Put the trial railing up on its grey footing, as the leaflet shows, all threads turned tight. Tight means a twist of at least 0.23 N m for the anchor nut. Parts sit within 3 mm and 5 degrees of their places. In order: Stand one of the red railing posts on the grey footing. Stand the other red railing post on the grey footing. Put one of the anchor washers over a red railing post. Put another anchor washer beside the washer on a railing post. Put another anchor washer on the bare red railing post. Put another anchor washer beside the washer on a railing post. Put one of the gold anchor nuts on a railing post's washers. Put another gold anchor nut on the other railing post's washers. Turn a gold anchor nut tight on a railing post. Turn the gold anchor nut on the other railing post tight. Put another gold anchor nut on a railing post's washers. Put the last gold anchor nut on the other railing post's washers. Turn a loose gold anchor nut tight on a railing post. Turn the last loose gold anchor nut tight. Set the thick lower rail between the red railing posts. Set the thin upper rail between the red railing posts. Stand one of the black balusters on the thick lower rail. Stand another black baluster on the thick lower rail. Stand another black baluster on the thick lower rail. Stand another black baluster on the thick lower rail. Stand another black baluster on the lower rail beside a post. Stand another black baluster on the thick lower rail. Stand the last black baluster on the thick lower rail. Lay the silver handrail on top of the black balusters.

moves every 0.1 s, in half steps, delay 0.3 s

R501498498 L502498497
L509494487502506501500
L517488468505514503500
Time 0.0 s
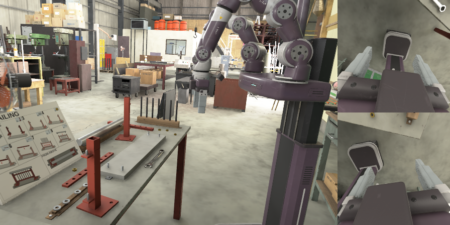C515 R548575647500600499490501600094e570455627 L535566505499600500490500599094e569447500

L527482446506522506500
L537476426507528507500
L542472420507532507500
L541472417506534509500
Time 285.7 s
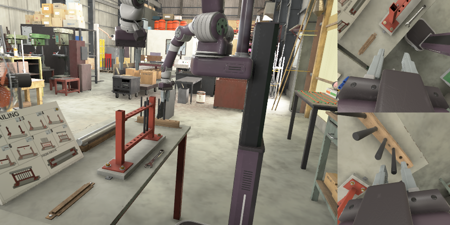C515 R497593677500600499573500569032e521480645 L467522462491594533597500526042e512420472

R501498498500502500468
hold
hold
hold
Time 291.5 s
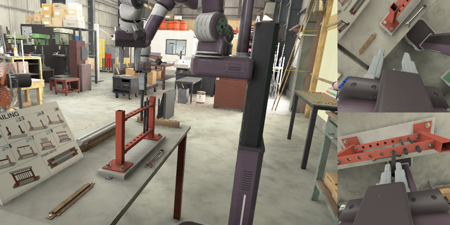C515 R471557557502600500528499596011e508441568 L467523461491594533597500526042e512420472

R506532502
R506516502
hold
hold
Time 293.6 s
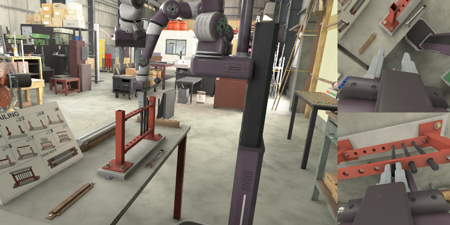C515 R471577557503600499528500596011e500459566 L467523461491594533597500526042e512420472

hold
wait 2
R504498501500500500513
hold
hold
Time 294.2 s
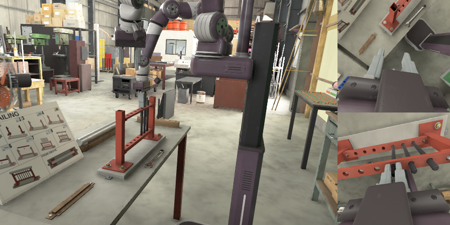C515 R471577557503600499528500596011e500459566 L467523461491594533597500526042e512420472

hold
hold
hold
hold
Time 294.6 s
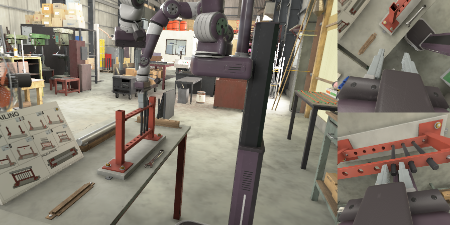C515 R471577557503600499528500596024e500459566 L467523461491594533597500526042e512420472

R502470501
R502442508498502499508
R508438546500506500500
R512446587500510500500
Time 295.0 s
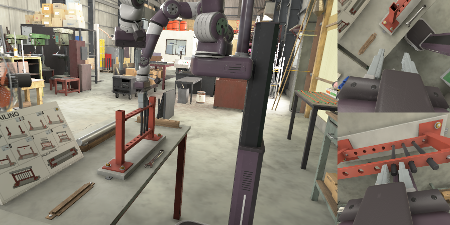C515 R471577557503600499528500596024e500459566 L467523461491594533597500526042e512420472

R515456611500512500500
R516466619503514499500
R517474622503516499500
R517480622503516499500
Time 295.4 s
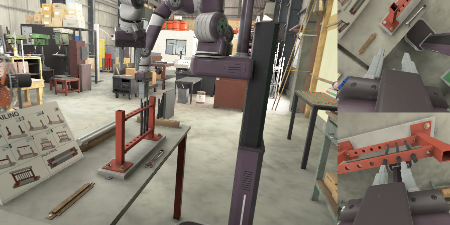C515 R472565567502600498533501595032e503447574 L467523461491594534597500526042e512420472

R518486625503514499500
R518492625503514499500
R518496625503516499500
R519500623503516499500
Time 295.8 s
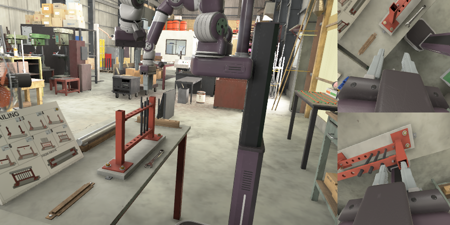C515 R475559593502600498543501590032e507441591 L467523461491594533597500526042e512420472

R519502626502516501500
R518504625503514502500
R518510625504514501500
R519520623503516499500
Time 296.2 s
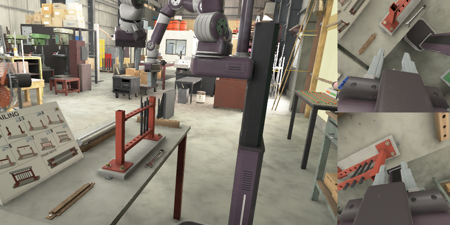C515 R478558619502600498553500585032e510442607 L467523461491594533597500526042e512420472

R518532618503516499500
R515542614504514501500
R516554609503514502500
R517564600502512501500
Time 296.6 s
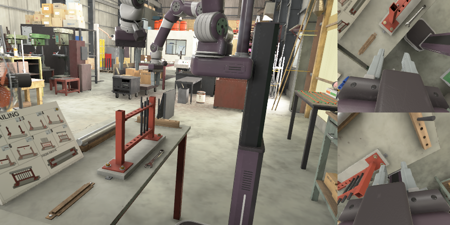C515 R482561646501600498563501578032e514448624 L467523461491594533597500526042e512420472

R515566585503510499500
R512562565504508501500
R508550539503506502500
R505536518
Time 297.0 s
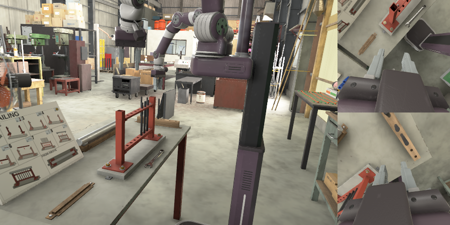C515 R484573670501600498570501571032e516464638 L467523462491594533597500526042e512420472

R504518505
hold
hold
hold
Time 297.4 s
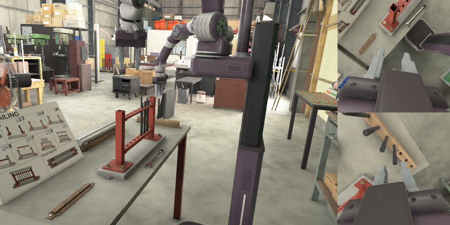C515 R486584680501600499573500568032e517478643 L467522462491594533597500526042e512420472

hold
hold
R501498498
R502498497
hold
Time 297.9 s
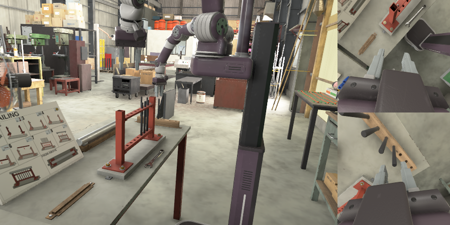C515 R486585680500600499573500568032e517478643 L467523462491594533597500526042e512420472

R501498498
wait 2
R504520501
R506542502
R504544501
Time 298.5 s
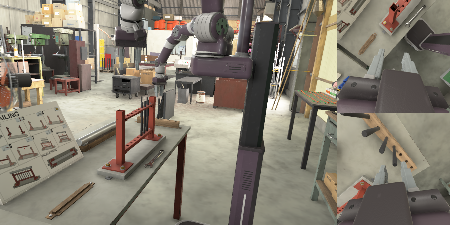C515 R486585679500600499573500568032e517478643 L467523462491594533597500526042e512420472

R503534499
R503520499
hold
hold
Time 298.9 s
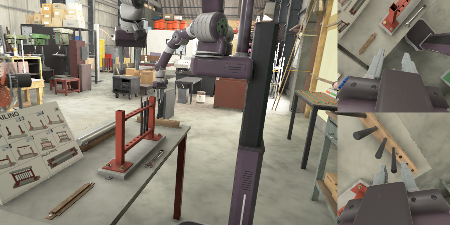C515 R486593680501600499573500568032e517485644 L467522462491594533597500526042e512420472

R501496498502500501468
hold
hold
hold
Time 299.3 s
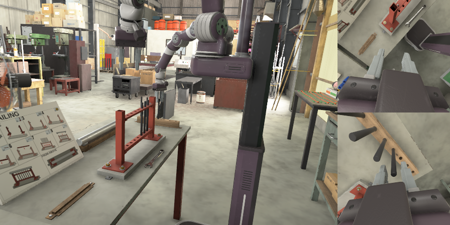C515 R487595680500600499573500568032e517488644 L467523462491594533597500526042e512420472

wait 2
R501468498
R501438496500498500500
R493422471500494500500
R485422440500488500500
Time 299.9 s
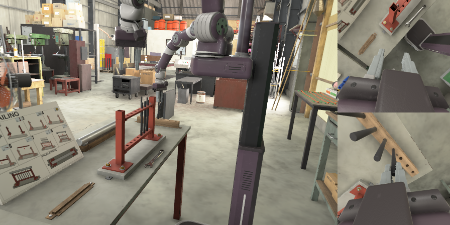C515 R486595680500600500573500568011e517487643 L467523462491594533597500526042e512420472

R477428408496482502500
R477438391497478501500
R474444384498476499500
R472446383498476499500
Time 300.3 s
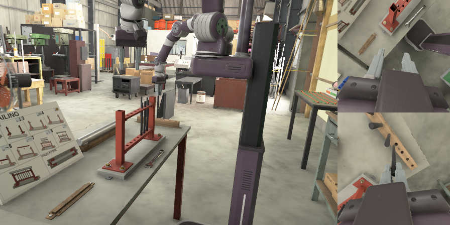C515 R485580673500600501570499572011e516471640 L468522462491594533597500526042e512420472

R476448385498476499500
R475448387497476501500
R476448385497476501500
R474446384498476499500
